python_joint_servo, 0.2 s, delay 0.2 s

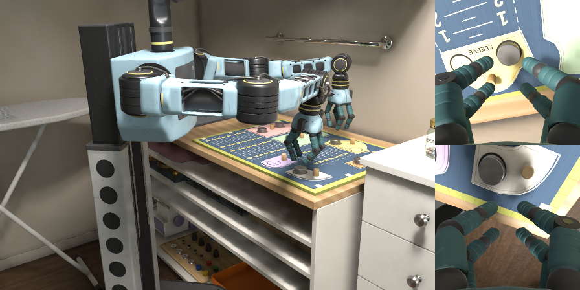R joints 88 11 -90 82 94 -88 96, 447 32 87, -11 5 -99, 90 -42 -12, 22, tips 19 -19 131, 19 19 131, -19 19 131, -19 -19 131. L joints 73 48 -62 63 73 -97 -49, 571 395 86, 0 0 -100, -50 87 0, 32, tips 18 24 131, 19 -24 131, -19 -24 131, -19 24 131. Torso joints 596. Base. Camera 447 -1158 506, -20 93 -31, 98 20 -4
right.servo_j([1.533, 0.189, -1.574, 1.438, 1.648, -1.540, 1.681])
right.gripper.move(0.022)
right.move_thumb(0.019, -0.019, 0.131)
right.move_index(0.019, 0.019, 0.131)
right.move_middle(-0.019, 0.019, 0.131)
right.move_ring(-0.019, -0.019, 0.131)
left.servo_j([1.271, 0.844, -1.087, 1.098, 1.279, -1.699, -0.862])
left.gripper.move(0.032)
left.move_thumb(0.018, 0.024, 0.131)
left.move_index(0.019, -0.024, 0.131)
left.move_middle(-0.019, -0.024, 0.131)
left.move_ring(-0.019, 0.024, 0.131)
torso.move(0.596)
base.move(0.000, 0.000, 0.000)

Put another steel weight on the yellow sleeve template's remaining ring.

right.servo_j([1.535, 0.184, -1.575, 1.439, 1.648, -1.541, 1.687])
left.servo_j([1.269, 0.851, -1.085, 1.103, 1.281, -1.698, -0.864])
left.gripper.move(0.031)
left.move_thumb(0.018, 0.025, 0.131)
base.move(-0.003, 0.004, 0.015)
